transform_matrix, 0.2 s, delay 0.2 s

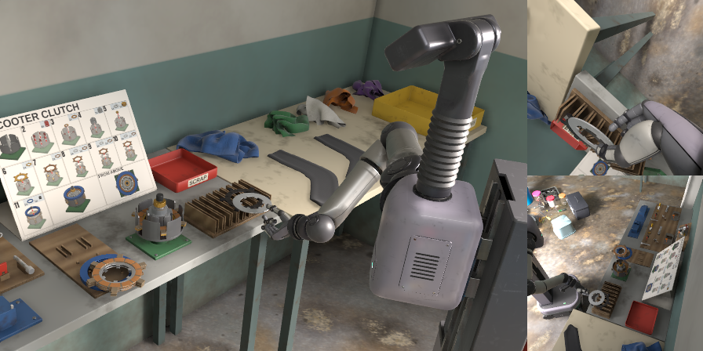R 386 -410 52, 76 -61 21, 22 -6 -97, 14, tips 13 21 105, 13 57 105, 6 37 62, -8 34 55. Base. Camera 219 1015 919, 12 -88 -47, -98 -18 10
matrix: -0.610 0.218 0.762 0.386 -0.787 -0.057 -0.614 -0.410 -0.090 -0.974 0.206 0.052; gripper: 0.014; thumb: 0.013 0.021 0.105; index: 0.013 0.057 0.105; middle: 0.006 0.037 0.062; ring: -0.008 0.034 0.055
base: 0.000 0.000 0.000

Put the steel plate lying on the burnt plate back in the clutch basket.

matrix: -0.610 0.218 0.762 0.395 -0.787 -0.057 -0.614 -0.417 -0.090 -0.974 0.206 0.052; index: 0.013 0.058 0.105
